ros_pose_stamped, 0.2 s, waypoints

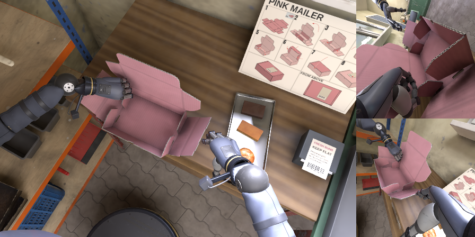R 492 -178 151, -10 20 -97, 76 64 6, 96, tips 15 -12 123, 21 104 125, 4 106 126, -12 106 122, -28 104 102. L 604 211 67, 59 -5 -81, -12 98 -15, 0, tips 17 -40 103, 20 -52 105, 7 -44 68, -10 -41 60, -22 -41 55. Base. Camera 289 -228 981, 31 22 -93, 46 -89 -6
right_pose: {position: {x: 0.4924, y: -0.1777, z: 0.1508}, orientation: {x: -0.417, y: -0.902, z: -0.073, w: 0.087}}
right_gripper: {position: 0.0960}
right_thumb: {thumb_x: 0.0151, thumb_y: -0.0121, thumb_z: 0.1230}
right_index: {index_x: 0.0206, index_y: 0.1039, index_z: 0.1248}
right_middle: {middle_x: 0.0039, middle_y: 0.1060, middle_z: 0.1256}
right_ring: {ring_x: -0.0125, ring_y: 0.1063, ring_z: 0.1218}
right_little: {little_x: -0.0284, little_y: 0.1045, little_z: 0.1022}
left_pose: {position: {x: 0.6044, y: 0.2114, z: 0.0674}, orientation: {x: -0.078, y: 0.948, z: -0.053, w: 0.305}}
left_gripper: {position: 0.0000}
left_thumb: {thumb_x: 0.0169, thumb_y: -0.0404, thumb_z: 0.1027}
left_index: {index_x: 0.0201, index_y: -0.0518, index_z: 0.1049}
left_middle: {middle_x: 0.0067, middle_y: -0.0440, middle_z: 0.0677}
left_ring: {ring_x: -0.0099, ring_y: -0.0414, ring_z: 0.0602}
left_little: {little_x: -0.0218, little_y: -0.0405, little_z: 0.0546}
base: {forward: 0.0000, left: 0.0000, turn_left: 0.000}

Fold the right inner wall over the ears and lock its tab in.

right_pose: {position: {x: 0.4898, y: -0.1893, z: 0.1155}, orientation: {x: -0.445, y: -0.880, z: -0.102, w: 0.130}}
right_thumb: {thumb_x: 0.0153, thumb_y: -0.0122, thumb_z: 0.1232}
right_index: {index_x: 0.0206, index_y: 0.1056, index_z: 0.1242}
right_middle: {middle_x: 0.0039, middle_y: 0.1055, middle_z: 0.1255}
right_ring: {ring_x: -0.0124, ring_y: 0.1065, ring_z: 0.1217}
right_little: {little_x: -0.0283, little_y: 0.1042, little_z: 0.1024}
left_pose: {position: {x: 0.6056, y: 0.2136, z: 0.0544}, orientation: {x: -0.078, y: 0.949, z: -0.052, w: 0.300}}
left_thumb: {thumb_x: 0.0176, thumb_y: -0.0395, thumb_z: 0.1046}
left_index: {index_x: 0.0204, index_y: -0.0507, index_z: 0.1068}
left_middle: {middle_x: 0.0068, middle_y: -0.0439, middle_z: 0.0672}
left_ring: {ring_x: -0.0100, ring_y: -0.0417, ring_z: 0.0600}
left_little: {little_x: -0.0207, little_y: -0.0408, little_z: 0.0542}
